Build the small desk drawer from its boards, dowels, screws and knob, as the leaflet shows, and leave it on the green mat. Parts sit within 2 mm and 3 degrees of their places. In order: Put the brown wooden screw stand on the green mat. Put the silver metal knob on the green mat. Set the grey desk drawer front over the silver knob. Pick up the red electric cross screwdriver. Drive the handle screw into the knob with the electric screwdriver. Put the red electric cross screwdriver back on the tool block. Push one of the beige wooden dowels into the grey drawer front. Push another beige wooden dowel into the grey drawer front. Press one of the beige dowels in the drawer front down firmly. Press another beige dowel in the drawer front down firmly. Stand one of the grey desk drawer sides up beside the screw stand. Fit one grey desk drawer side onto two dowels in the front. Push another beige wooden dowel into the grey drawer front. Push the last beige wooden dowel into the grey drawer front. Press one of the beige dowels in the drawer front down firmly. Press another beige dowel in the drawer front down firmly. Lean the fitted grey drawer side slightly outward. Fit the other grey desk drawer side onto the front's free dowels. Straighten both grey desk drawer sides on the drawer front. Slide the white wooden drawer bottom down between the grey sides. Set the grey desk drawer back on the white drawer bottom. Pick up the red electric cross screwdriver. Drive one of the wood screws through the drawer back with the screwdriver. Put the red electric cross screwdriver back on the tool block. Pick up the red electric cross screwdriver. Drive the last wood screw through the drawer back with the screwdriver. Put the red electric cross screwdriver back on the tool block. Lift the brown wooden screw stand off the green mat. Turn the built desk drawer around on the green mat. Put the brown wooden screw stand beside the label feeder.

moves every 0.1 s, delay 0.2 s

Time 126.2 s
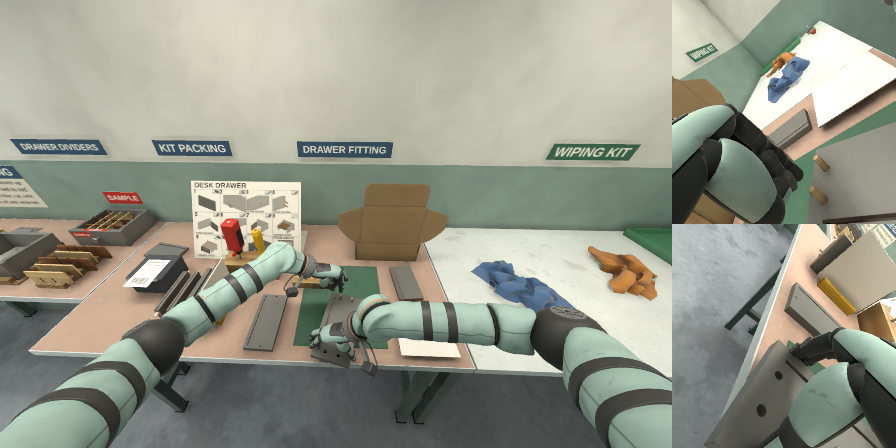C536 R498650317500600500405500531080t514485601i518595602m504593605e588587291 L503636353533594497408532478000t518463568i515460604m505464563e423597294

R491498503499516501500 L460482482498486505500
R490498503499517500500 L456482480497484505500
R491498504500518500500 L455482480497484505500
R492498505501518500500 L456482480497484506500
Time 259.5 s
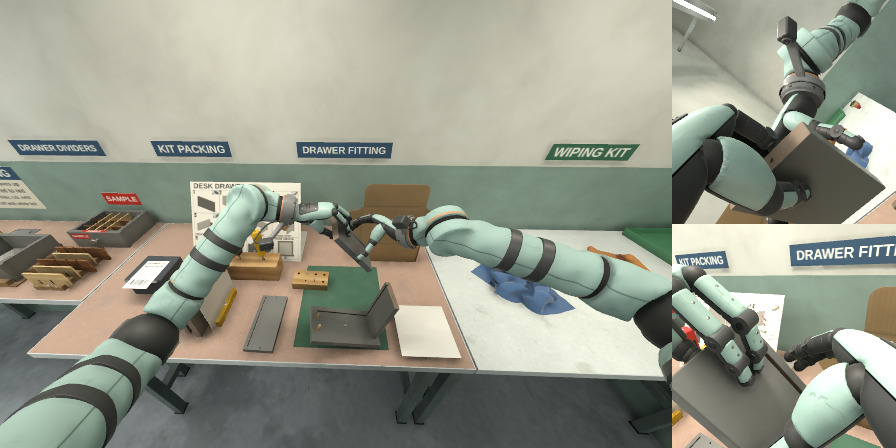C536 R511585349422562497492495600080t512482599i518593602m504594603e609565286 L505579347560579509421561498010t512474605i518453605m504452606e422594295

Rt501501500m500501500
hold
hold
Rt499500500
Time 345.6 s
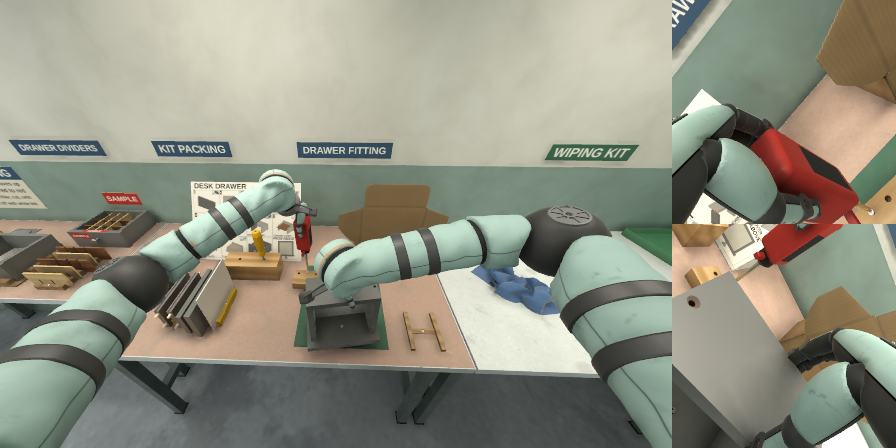C536 R507611335521598501491501600074t509496605i518583606m504584605e573548304 L477602383503600500486500401035t513488605i519441605m503440605e422570306

hold
hold
hold
L500499501t507453479i498532485
L499501502
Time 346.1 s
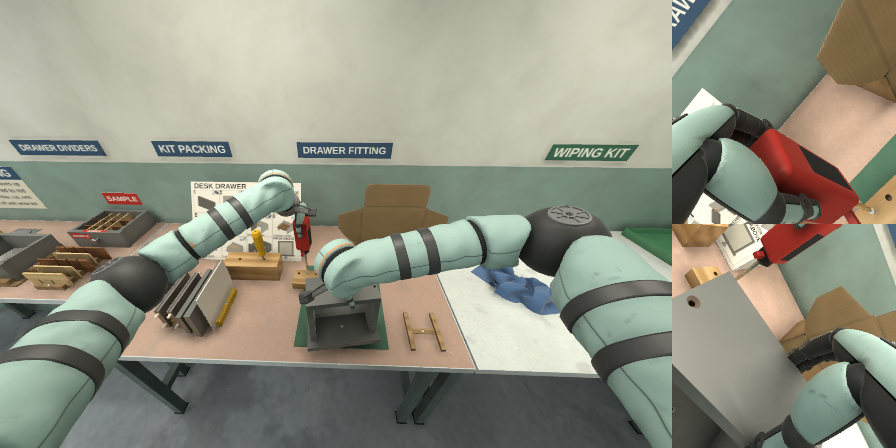C536 R507611335521598501491501600074t509496605i518583606m504584605e573548304 L476602382503600500486500401035t513488605i519441605m503440605e422571305

L500502501
L500502500
L500501499
L500501499
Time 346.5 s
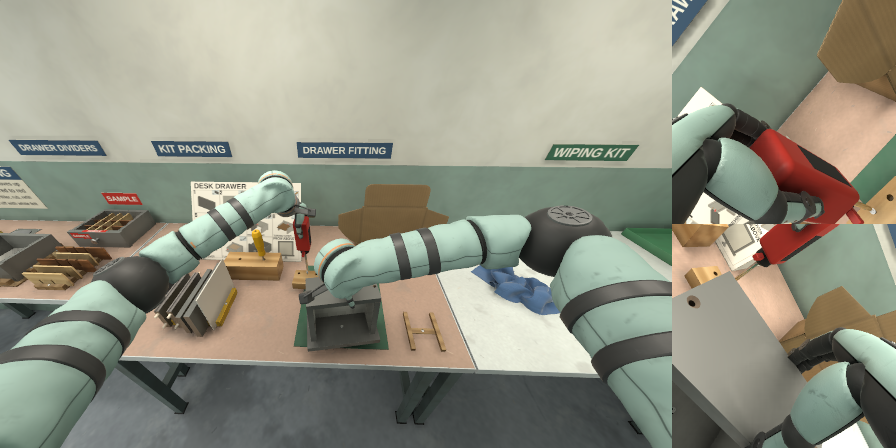C536 R507611335521598501491501600074t509496605i518583606m504584605e573548304 L476603383503600500486500401035t516488605i516441605m503441605e422571305

L501501500t502453479i501532486
L501501500
hold
L500501499t501453479
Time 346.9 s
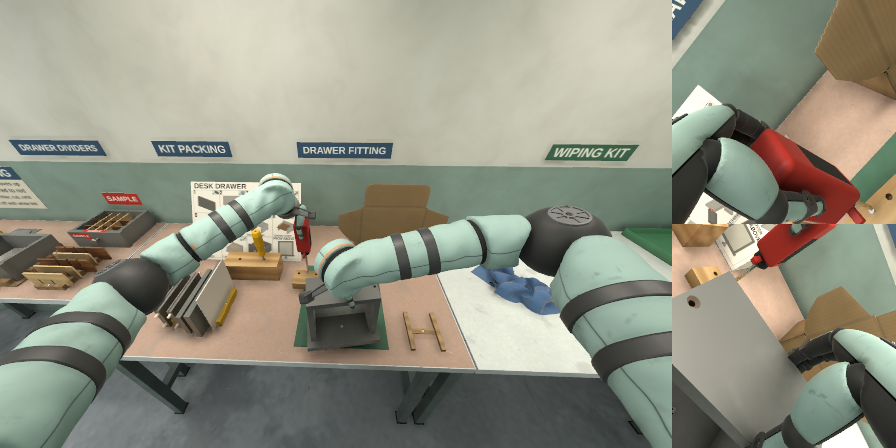C536 R507611335521598501491501600074t509496605i518583606m504584605e573548304 L476604383503600500486500401035t517488605i516441605m503441605e422572305

L500502499
L500503500t500454480
hold
hold
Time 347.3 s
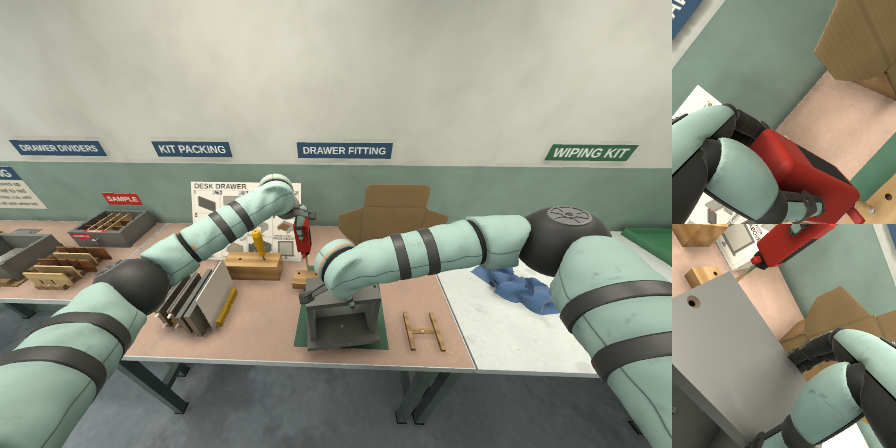C536 R507611335521598501491501600074t509497605i518583606m504584605e573549305 L476604383503600500486501401035t516488605i516440605m503441605e422572306

L501500500
L501498500
L500493500
L500487499
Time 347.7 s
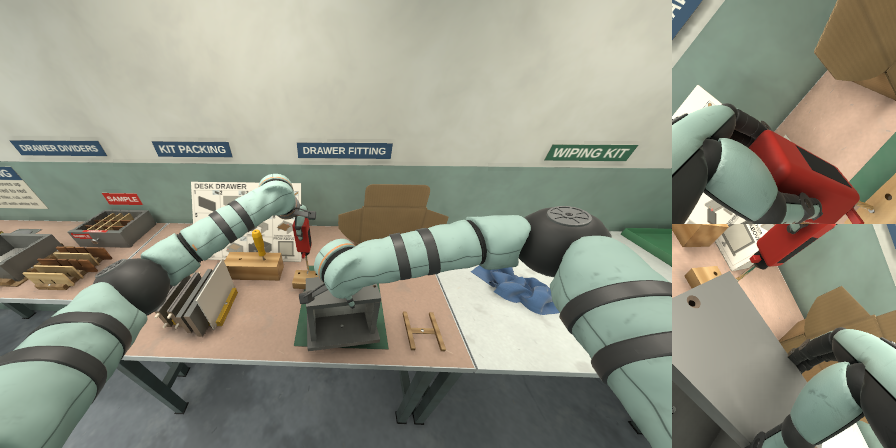C536 R507611335521598501491500600074t509497605i518583606m504584605e573549305 L476604383503600500486500401035t513488605i516441605m503441605e422572306

R502507498 L501480499
L501477499
L501473500
L500472500
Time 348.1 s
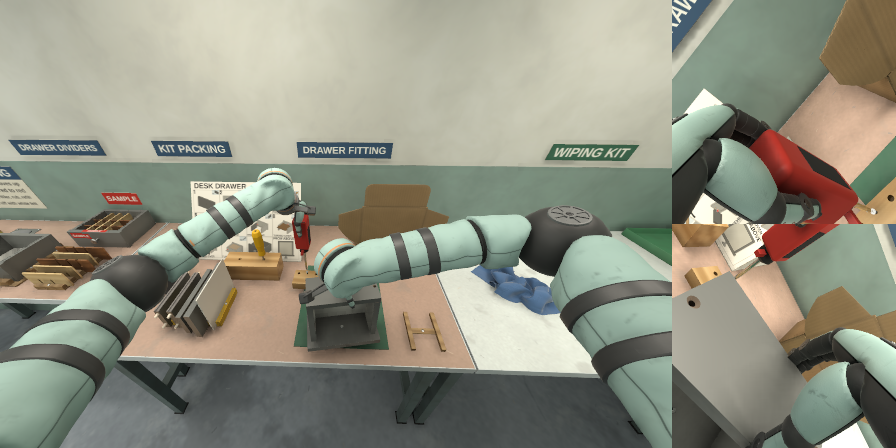C536 R508610335521598501491501600074t509496605i518583606m504584605e573548304 L476600383503600500486500401035t513488605i516441605m503440605e422570306

L500481499
hold
L501498500t502454480
hold
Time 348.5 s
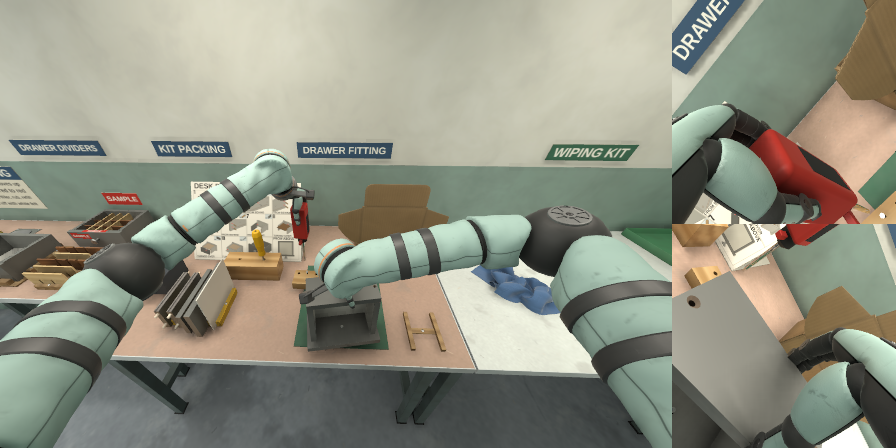C536 R508611335521598501491501600074t509496605i518583606m504584605e573548304 L476591383503600500486500401035t513488605i516441605m503440605e422565307

L501499500
L500505499
L500512499
L501519500t508454480m501518493
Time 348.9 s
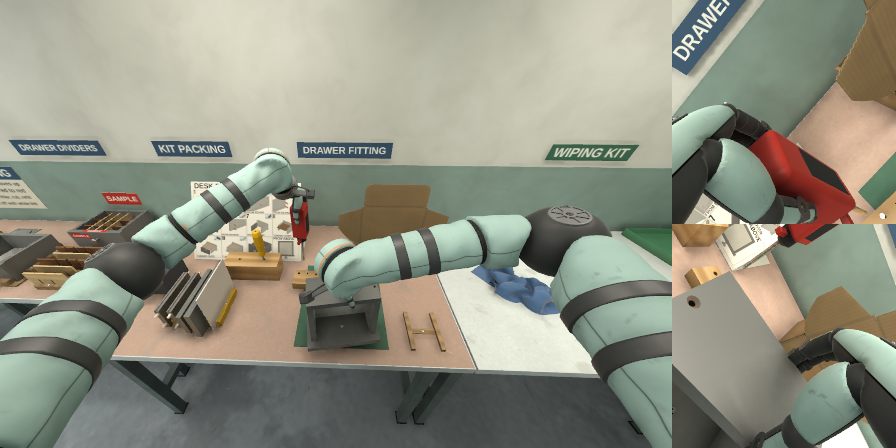C536 R508611335521598501491501600074t509496605i518583606m504584605e573548304 L476591383503600500486500401035t509488604i516441605m503440605e422565307

L501523500
L500518499
L500511499t510454480
hold
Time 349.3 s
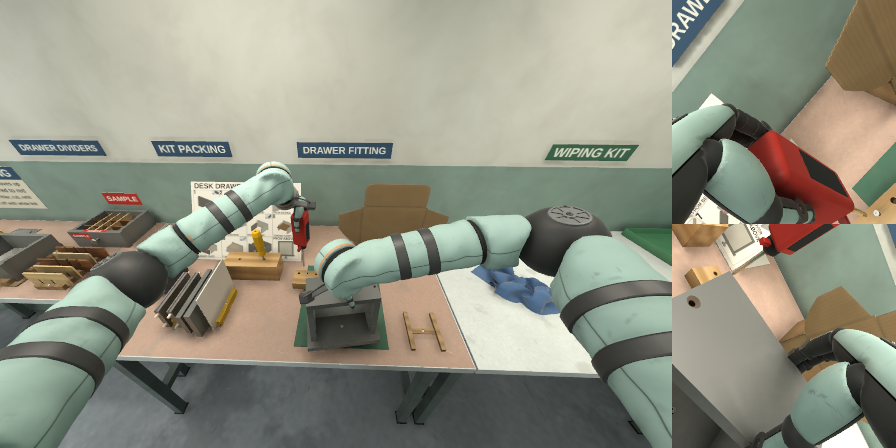C536 R508611335521598501491501600074t509496605i518583606m504584605e573548304 L476599383503600500486500401035t507488604i517442605m503440605e422569306

hold
L500498500
hold
L501498500t509453480
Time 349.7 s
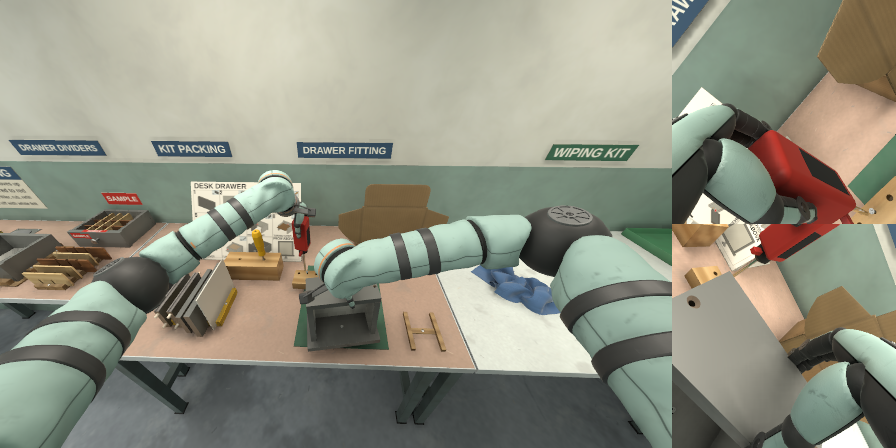C536 R508611335521598501491501600074t509496605i518583606m504584605e573548304 L476602383503600500486500401035t509488604i517441605m504440605e422571305

L503499500
L505500501
L504500501
hold
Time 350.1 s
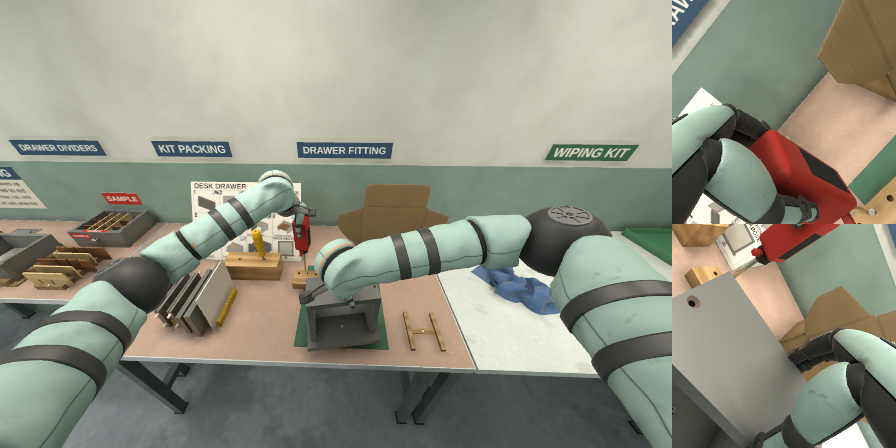C536 R508611335521598501491501600074t509496605i518583606m504584605e573548304 L476603383503600500486500401036t511489604i517441605m504440605e422571306

hold
hold
L500497500
L500496502
hold
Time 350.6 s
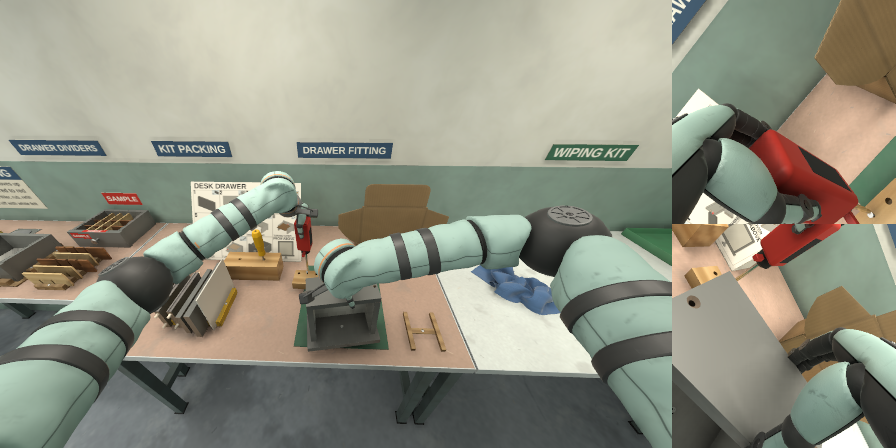C536 R508611335521598501491501600074t509496605i518583606m504584605e573548304 L477603384503600500486500401035t512489604i517441605m503441605e423571306

L501497500
hold
hold
L498498500
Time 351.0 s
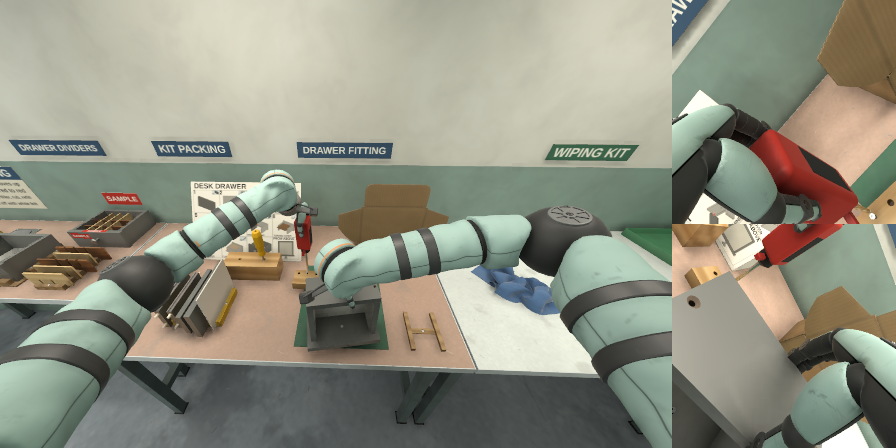C536 R508611335521598501491501600074t509496605i518583606m504584605e573548304 L477603384503600500486500401035t512489604i517441605m503441605e424571306

L497499500
L498499500
hold
hold
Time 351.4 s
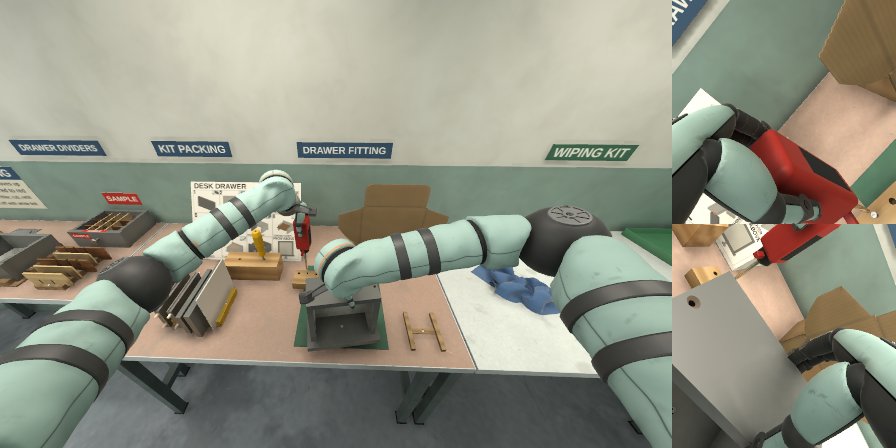C536 R508611335521598501491501600074t509496605i518583606m504584605e573548304 L476603384503600500486500401035t512489604i517441605m503441605e423571306

hold
L501499499
L501500499
L500501499
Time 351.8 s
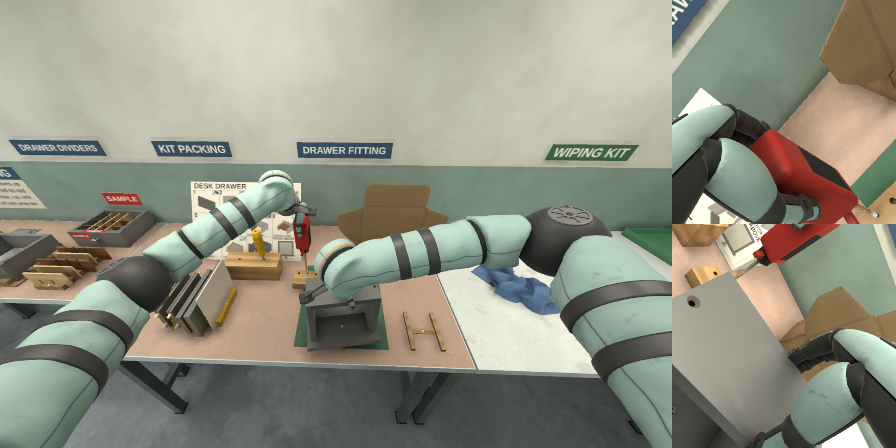C536 R508611335521598501491501600074t509496605i518583606m504584605e573548304 L476603384503600500486500401035t512489604i517441605m503441605e423571306

L500501499
L501501499
L501501499
L500501499
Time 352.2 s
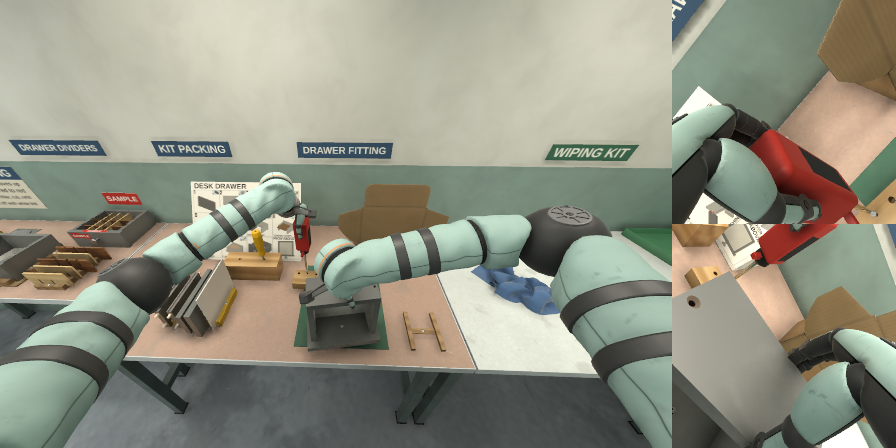C536 R508611335521598501491501600074t509496605i518583606m504584605e573548304 L476604384503600500486500401035t512489604i517441605m503441605e423572306

L500502500
L500503500
L500504500
hold
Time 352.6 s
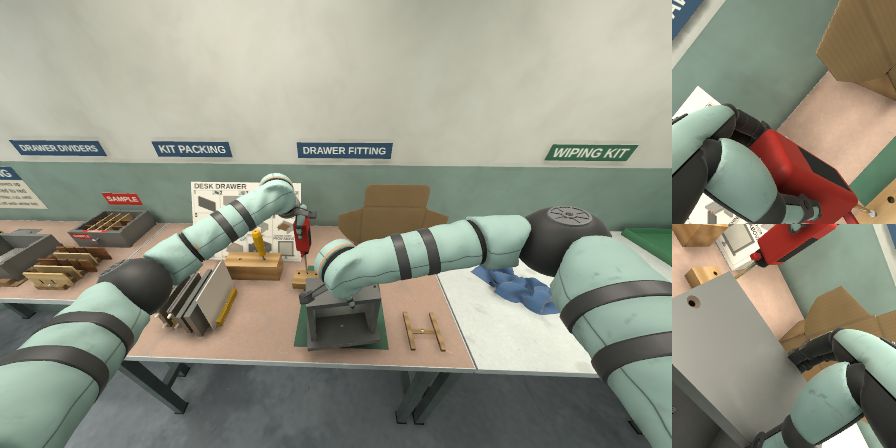C536 R508611335521598501491500600074t509497605i518583606m504584605e573549305 L476604384503600500486501401035t513489604i517441605m503441605e423572306

hold
L500501500
L500498500m501516494
L500493500
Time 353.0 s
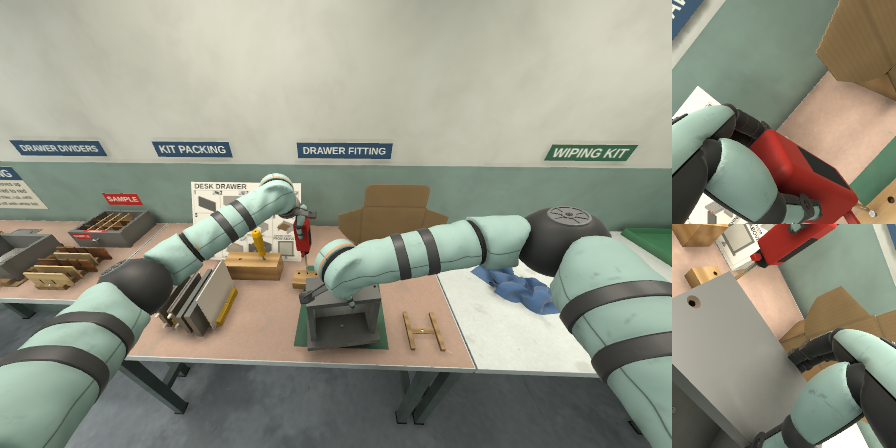C536 R508611335521598502491500600074t509497605i518583606m504584605e573549305 L476605385503600500486501401035t513489605i516441605m503441605e423572306

L501487499
L501480499e501487503
L501477499
L500474499
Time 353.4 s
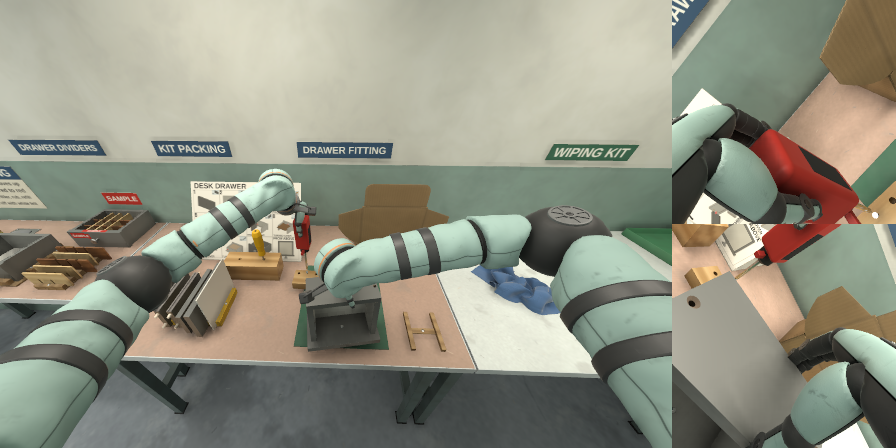C536 R508611335521598501491501600074t509496605i518583606m504584605e573548304 L476601384503600500486500401035t513489605i517441605m504441605e423571306

L500472500
L500481500
hold
hold
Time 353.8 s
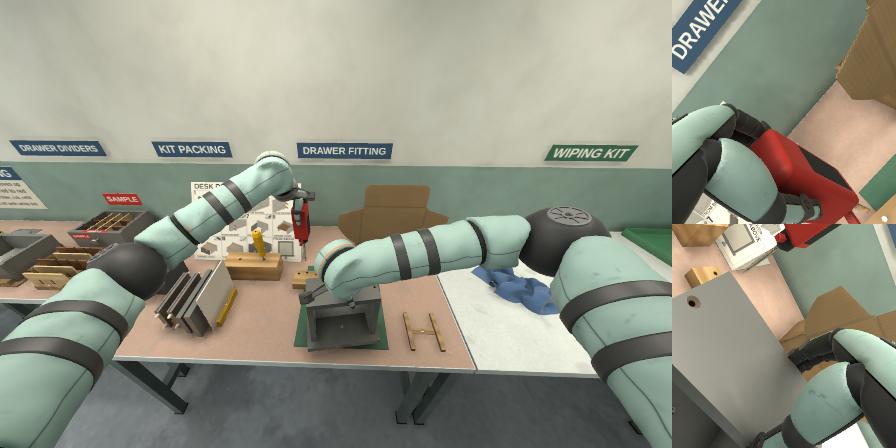C536 R508611335521598501491501600074t509496605i518583606m504584605e573549304 L476591384503600500486501401035t513489605i517441605m504441605e423565307

hold
hold
L501505500
L501512500
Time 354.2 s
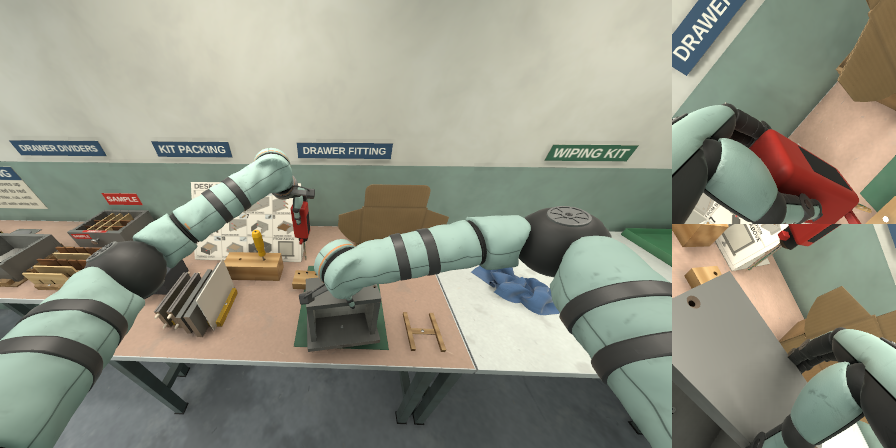C536 R508611335521598501491501600074t509496605i518583606m504584605e573549304 L476591384503600500486500401035t513489605i517441605m504441605e423564307

L501519499
L501522499
L500519499
L500511500
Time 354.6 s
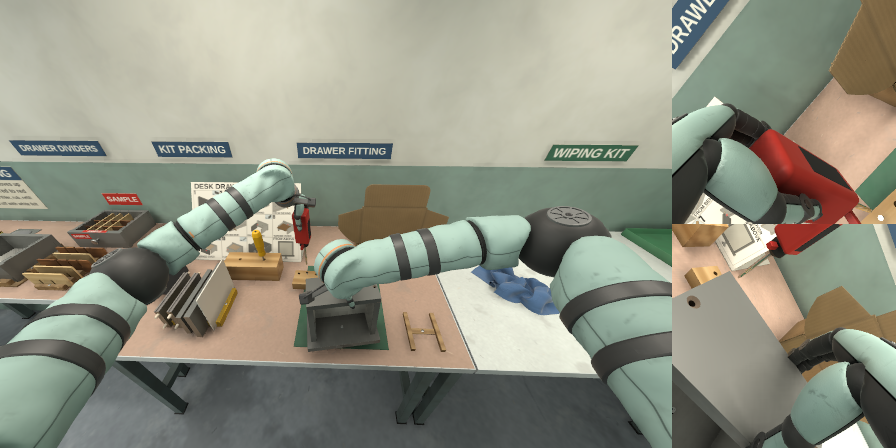C536 R508611335521598501491501600074t509496605i518583606m504584605e573549304 L476598384503600500486500401035t513489605i517441605m504441605e423567307

L500504499
hold
hold
L501498500
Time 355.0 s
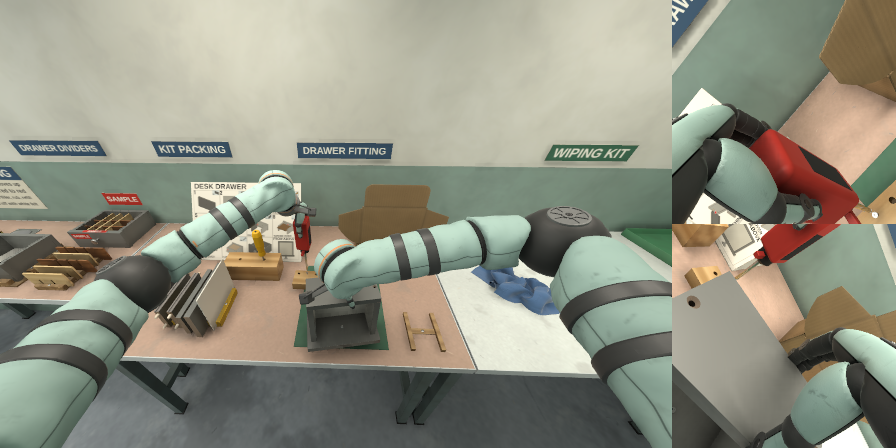C536 R508611335521598501491501600074t509496605i518583606m504584605e573549304 L476603384503600500486500401035t513489605i517441605m504441605e423571306

hold
L501499500
L501501500
L501502499
L501501499
L501501499
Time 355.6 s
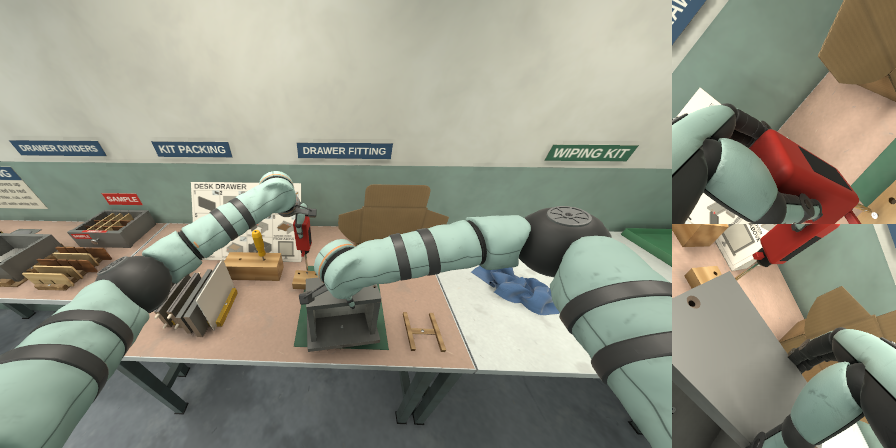C536 R508611335521598501491501600074t509496605i518583606m504584605e573549304 L476604384503600500486500401035t513489605i517441605m504441605e423571306

L501501500
L500501500
L500502499
L500503499
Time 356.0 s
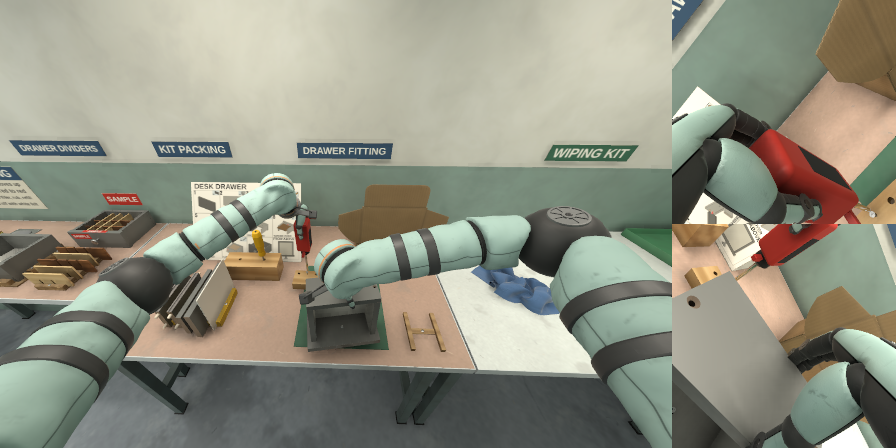C536 R508611335521598501491501600074t509497605i518583606m504584605e573549305 L476605384503600500486501401035t513489605i517441605m504441605e423571306

L500505500
hold
hold
L501500500
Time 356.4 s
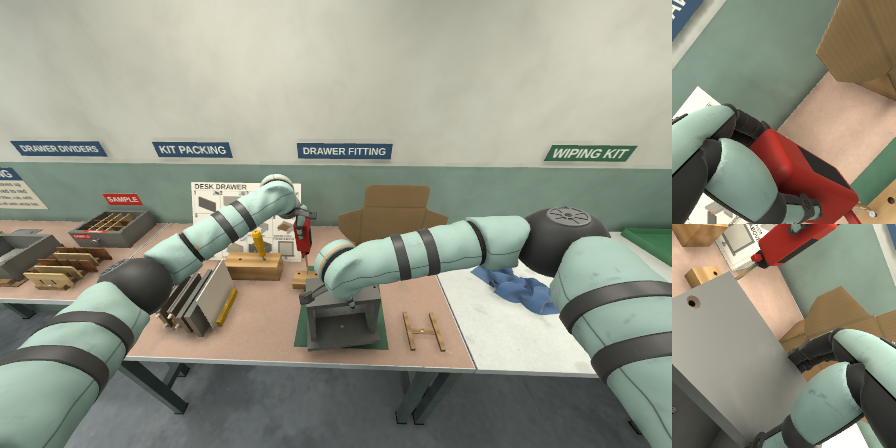C536 R508611336521598502491500600074t509497605i518583606m504584605e573549305 L476605385503600500486501401035t513489605i517441605m504441605e423572306

L501492499
L501487499
L500484499t504453479i500531486
L500481499
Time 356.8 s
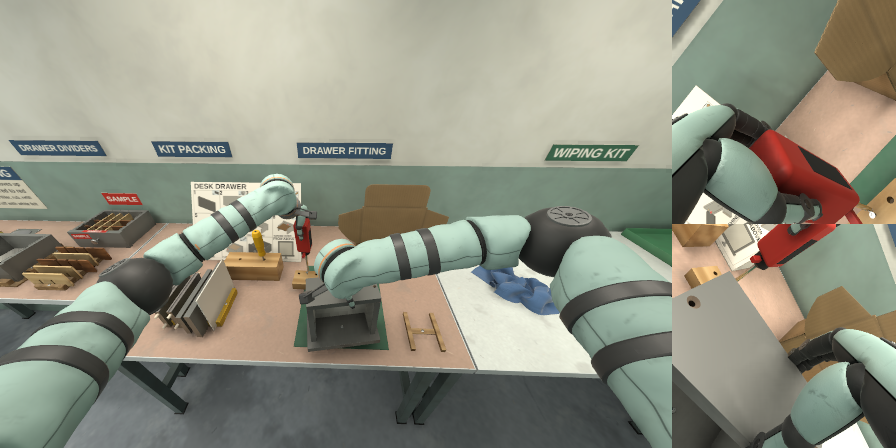C536 R508611335521598501491501600074t509496605i518583606m504584605e573549304 L476604384503600500486500401035t513489605i517441605m504441605e423572306

L501478500
L501474500
L500472500
L500481499
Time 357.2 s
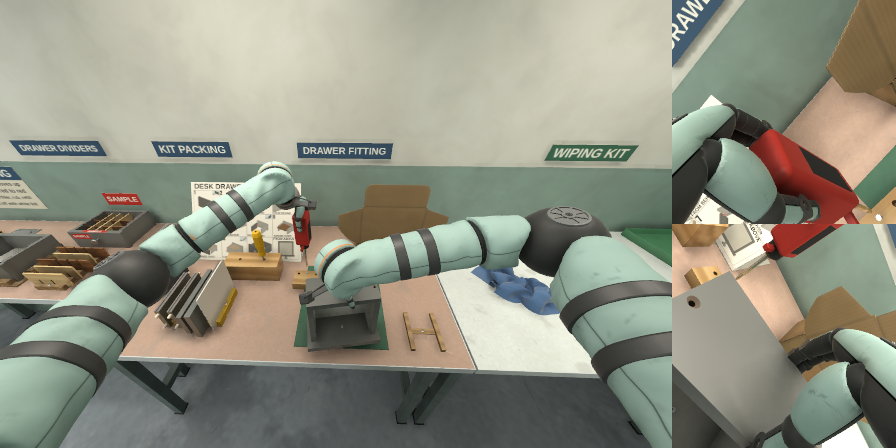C536 R508611335521598501491501600074t509496605i518583606m504584605e573549304 L476597384503600500486500401035t512489604i518441605m505440605e423568306

hold
hold
hold
hold
L500505499
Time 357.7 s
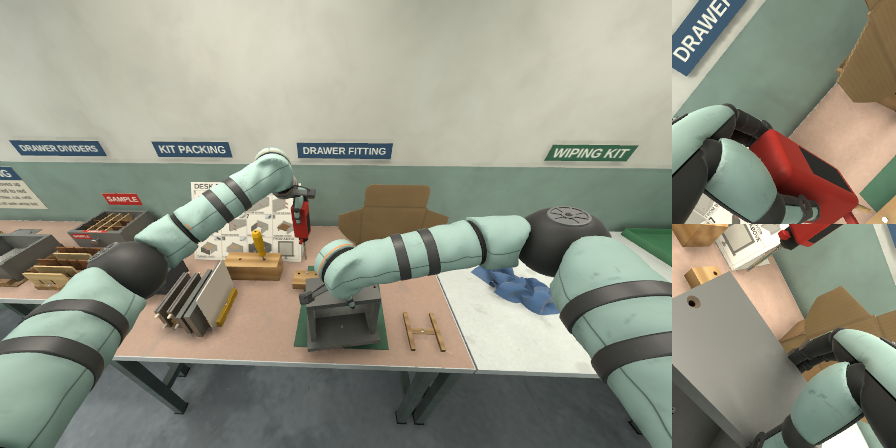C536 R508611335521598501491501600074t509496605i518583606m504584605e573549304 L476591384503600500486500401035t512489604i518441605m505440605e423564307

L500513499
L500521498
L499525498t507453480m499517493
L500520498
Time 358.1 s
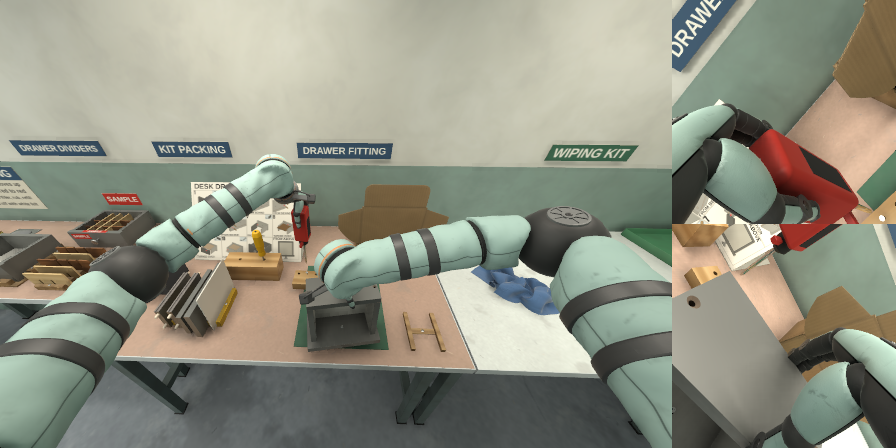C536 R508611335521598501491501600074t509497605i518583606m504584605e573549304 L476595384503600500486500401035t512489604i518441605m505440605e423566307

L501510499
L501503499
hold
hold
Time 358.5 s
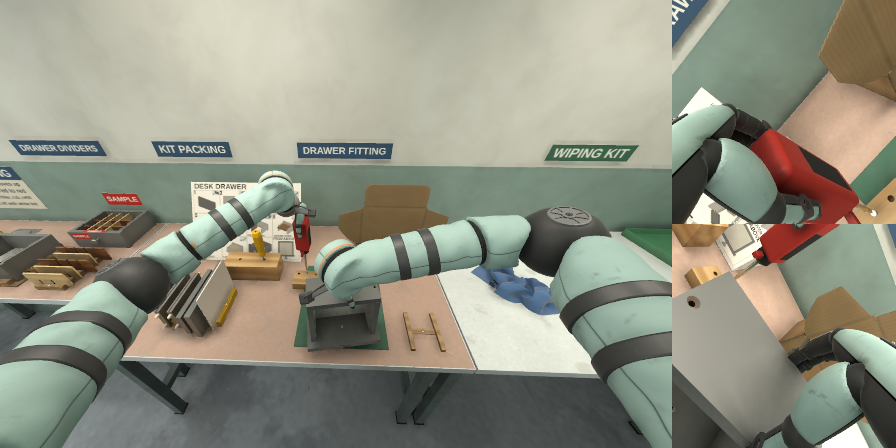C536 R508611335521598501491501600074t509496605i518583606m504584605e573549304 L476603383503600500486500401035t513489604i518441605m503441605e422571306

hold
L500499500
L500500499
L500501499
L500501499
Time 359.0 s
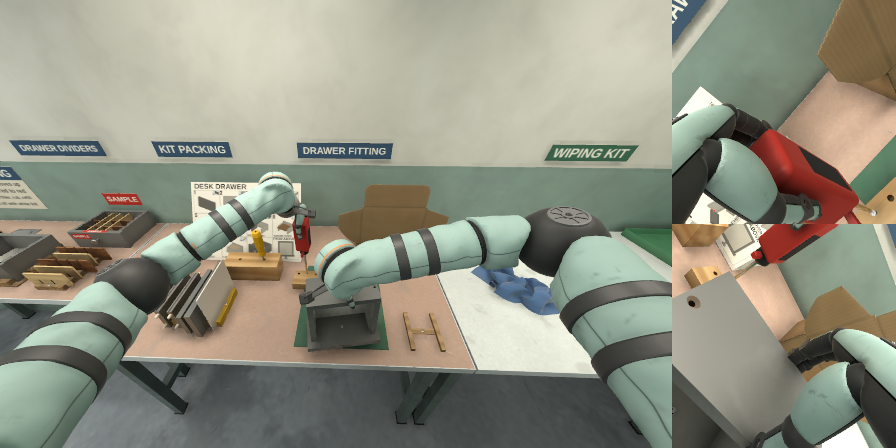C536 R508611335521598501491501600074t509496605i518583606m504584605e573549304 L476604383503600500486500401035t513489605i517441605m503441605e422571305

L501501499
L501500499
L500501500
L500502500
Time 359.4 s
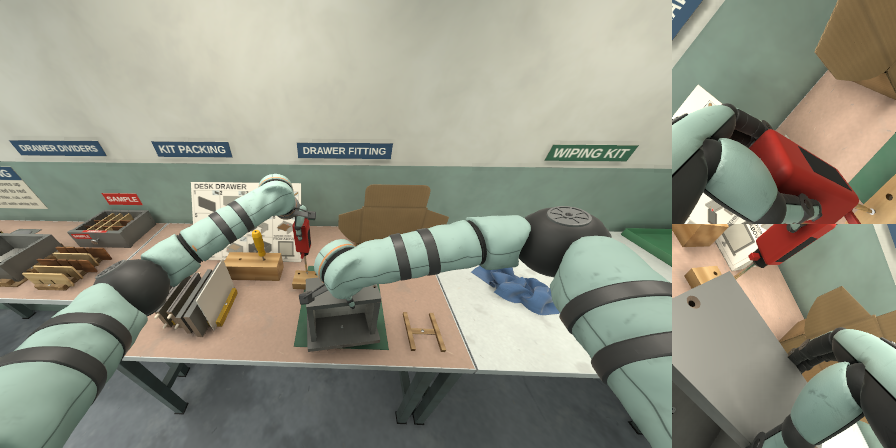C536 R508611335521598501491501600074t509497605i518583606m504584605e573549304 L476605383503600500486500401035t513489605i517441605m503441605e422572305

hold
L501503500
hold
hold
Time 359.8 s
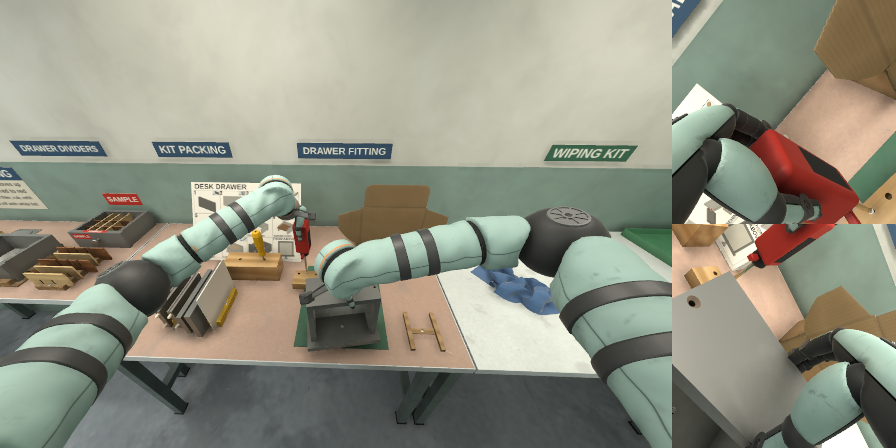C536 R508611335521598501491500600074t509497605i518583606m504584605e573549305 L476605384503600500486500401035t513489605i517441605m503441605e422573306

hold
hold
hold
hold
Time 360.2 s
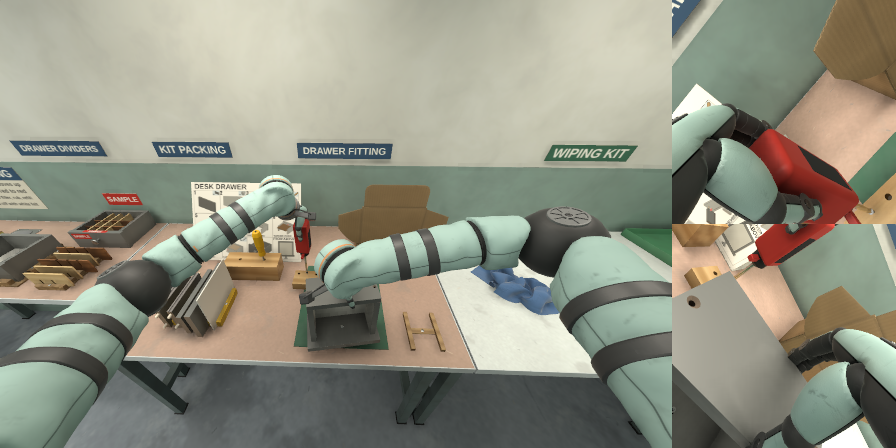C536 R508611335521598501491500600074t509497605i518583606m504584605e573549305 L476605384503600500486500401035t513489605i517441605m503441605e422573306

hold
hold
hold
hold
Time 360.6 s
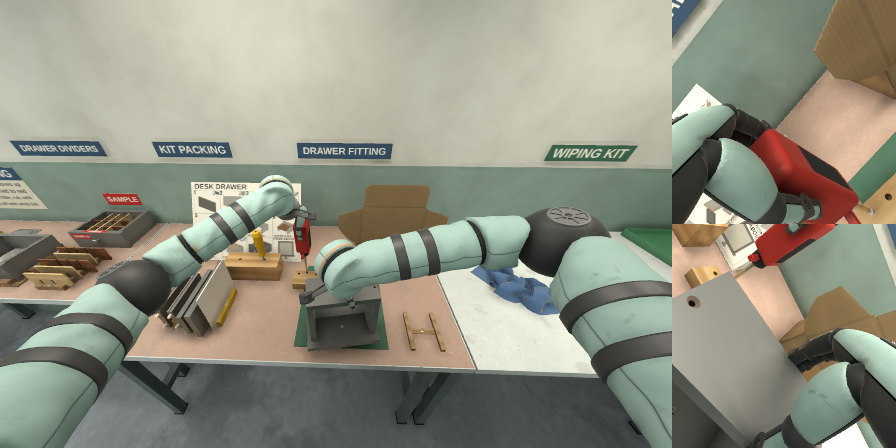C536 R508611335521598501491500600074t509497605i518583606m504584605e573549305 L476605384503600500486500401035t513489605i517441605m503441605e422573306

hold
hold
hold
hold
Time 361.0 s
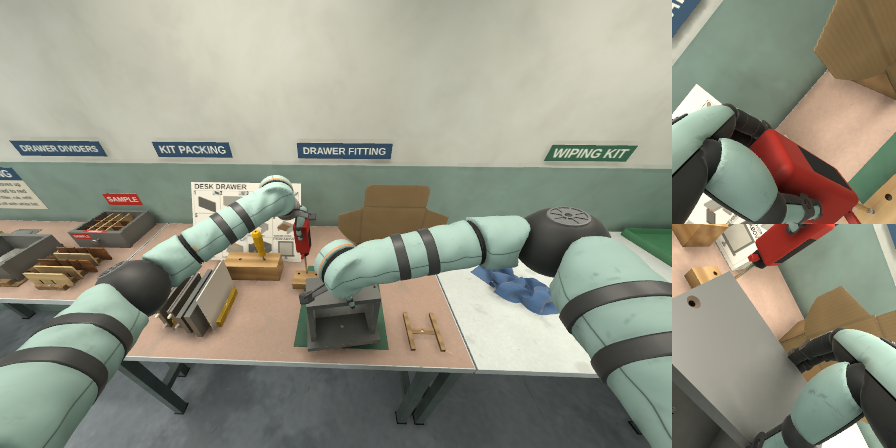C536 R508611335521598501491501600074t509497605i518583606m504584605e573549305 L476605384503600500486500401035t513489605i517441605m503441605e422573306

hold
hold
Lt504453479m501516494
hold
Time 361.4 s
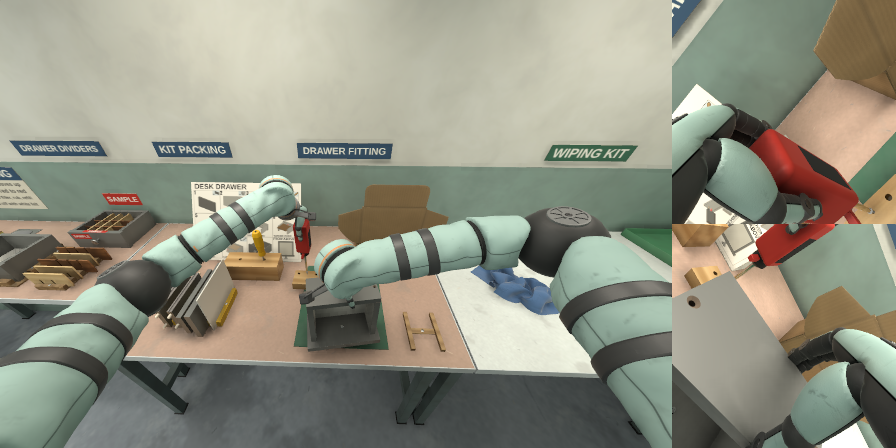C536 R508611335521598501491501600074t509497605i518583606m504584605e573549305 L476605384503600500486501401035t513489605i517441605m503441605e422573306

hold
hold
hold
hold
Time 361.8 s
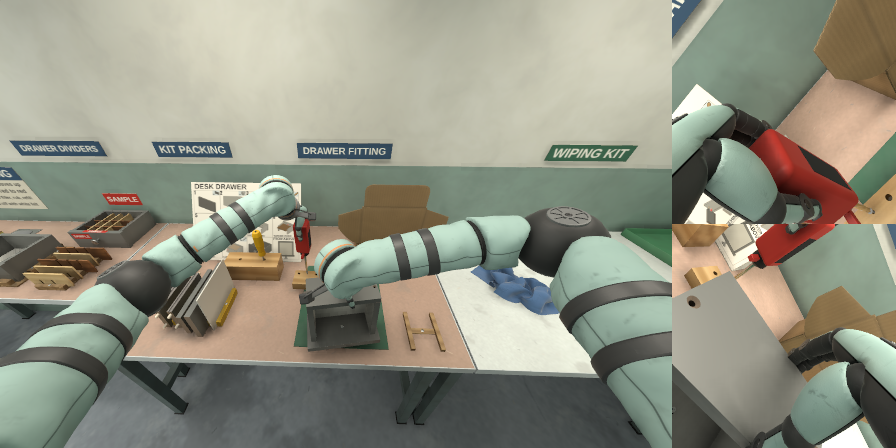C536 R508611335521598501491501600074t509497605i518583606m504584605e573549305 L476605384503600500486501401035t513489604i517441605m503441605e422573306

hold
hold
hold
hold
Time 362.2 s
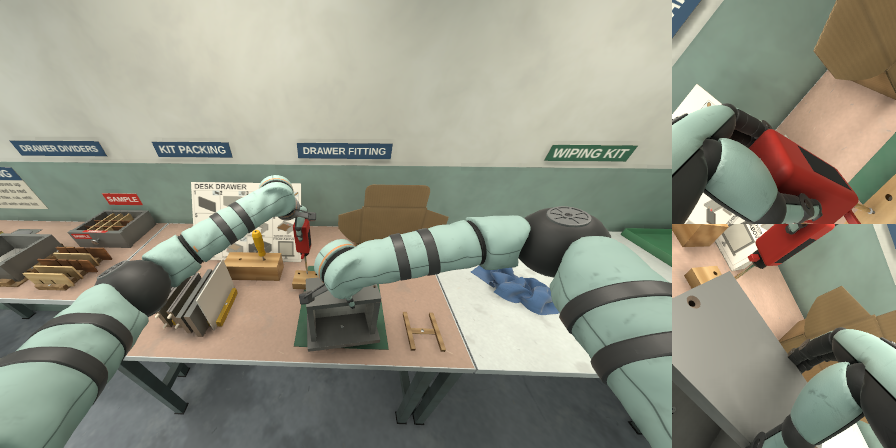C536 R508611335521598501491501600074t509497605i518583606m504584605e573549305 L476605384503600500486501401035t513489604i517441605m503441605e422573306

hold
hold
hold
hold
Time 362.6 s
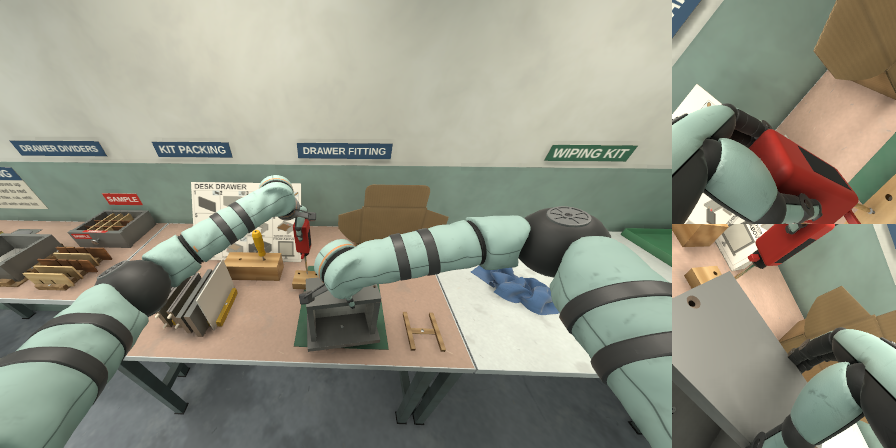C536 R508611335521598501491501600074t509497605i518583606m504584605e573549305 L476605384503600500486501401035t513489604i517441605m503441605e422573306

hold
hold
hold
hold
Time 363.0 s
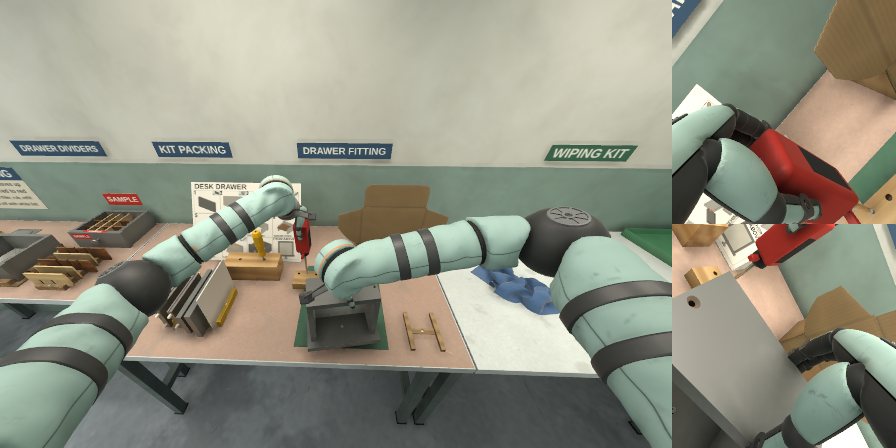C536 R508611335521598501491501600074t509497605i518583606m504584605e573549305 L476605384503600500486501401035t513489604i517441605m503441605e422573306

hold
hold
hold
hold
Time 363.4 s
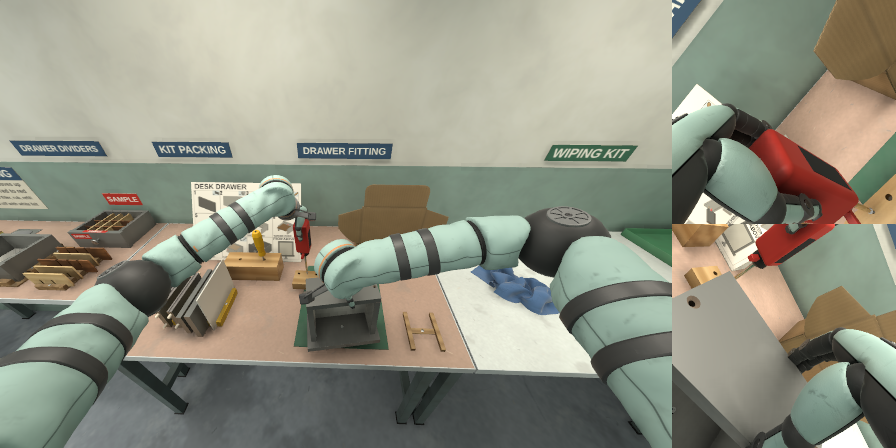C536 R508611335521598501491501600074t509497605i518583606m504584605e573549305 L476605384503600500486501401035t513489604i517441605m503441605e422573306

Lt503453480
hold
hold
hold
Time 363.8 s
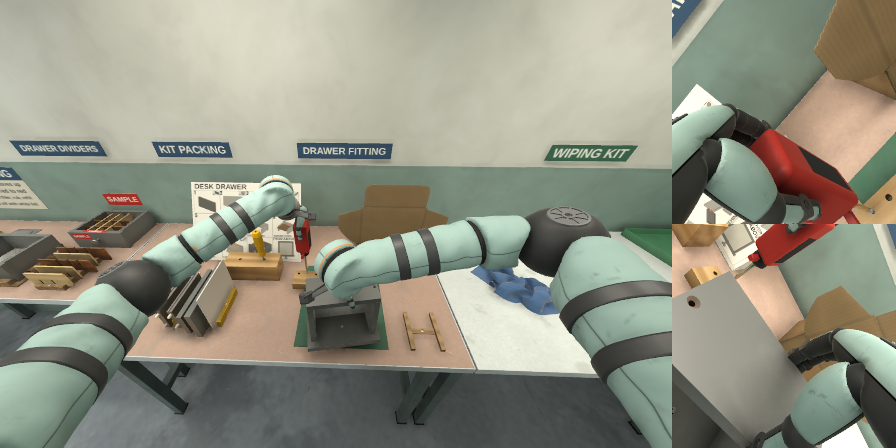C536 R508611335521598501491501600074t509497605i518583606m504584605e573549305 L476605384503600500486501401035t512489604i517441605m503441605e422573306

hold
hold
hold
hold
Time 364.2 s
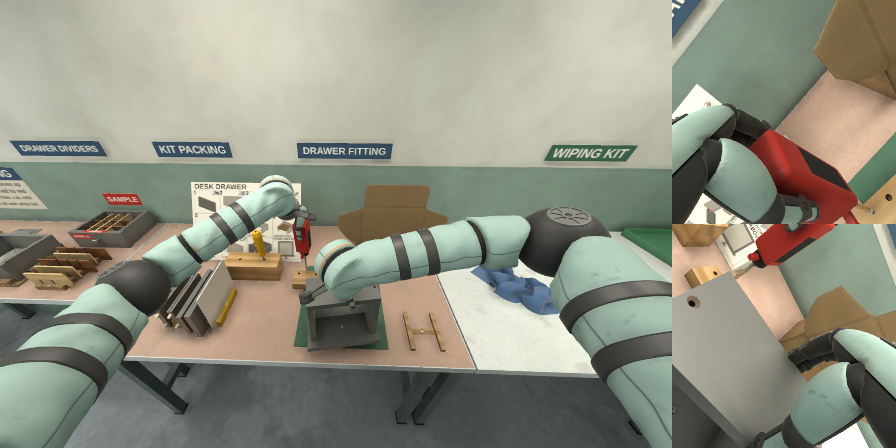C536 R508611335521598501491501600074t509497605i518583606m504584605e573549305 L476605384503600500486501401035t511489604i517441605m503440605e422573306

hold
hold
Lt506453480
L500499500
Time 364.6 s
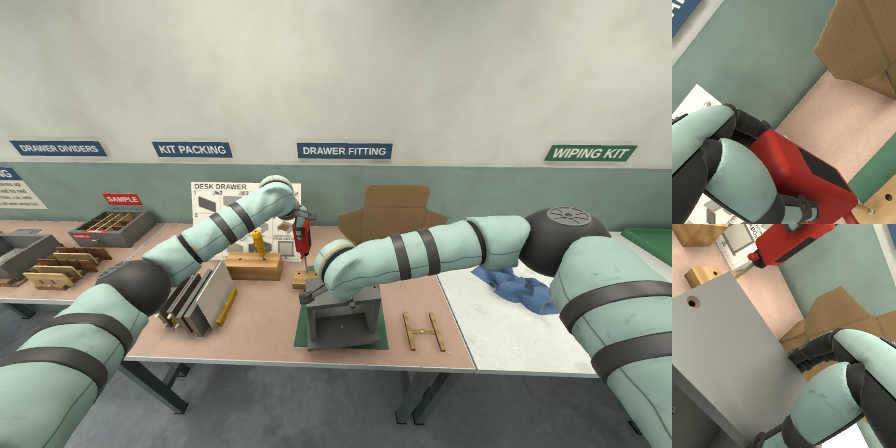C536 R508611335521598501491501600074t509497605i518583606m504584605e573549305 L476605384503600500486501401035t511489604i518441605m503440605e422573306

L500496500
L500491499
L501485499
L501481499
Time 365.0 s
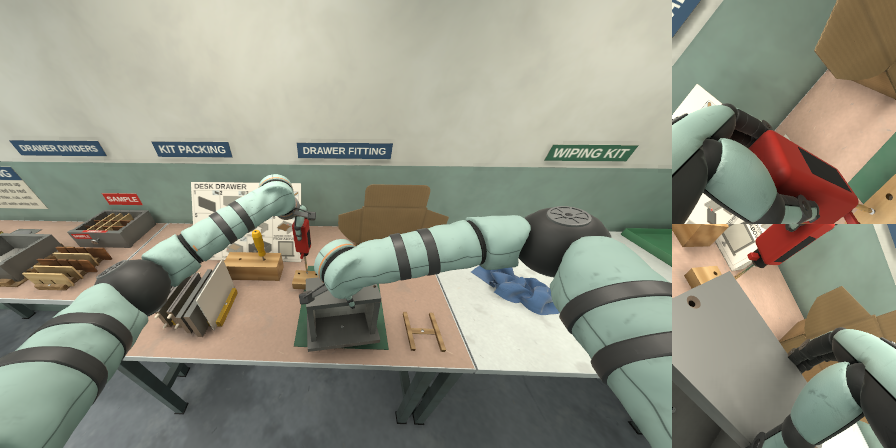C536 R508611335521598501491501600074t509496605i518583606m504584605e573549304 L476605383503600500486500401035t511489604i518441605m503440605e422572305

L500478500
L500473500
L500473499t507453480m501517493
L501482499
